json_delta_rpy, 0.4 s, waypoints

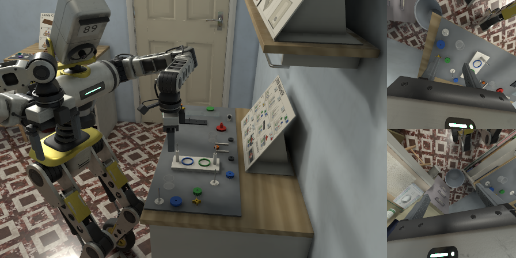R 278 -292 1080, 0 0 -100, 0 100 0, 110. L 441 -9 984, 0 0 -100, -57 82 0, 56. Base. Camera 922 -746 1539, -41 76 -50, 87 49 2

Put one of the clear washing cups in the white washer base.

{"right": {"position": {"x": -0.1, "y": -0.1, "z": 0.0}}, "left": {"position": {"x": -12.9, "y": 12.1, "z": -59.0}, "rotation": {"roll": -0.2, "pitch": 0.3, "yaw": 40.4}}, "base": {"forward": 0.0, "left": -0.1, "turn_left": 0.0}}
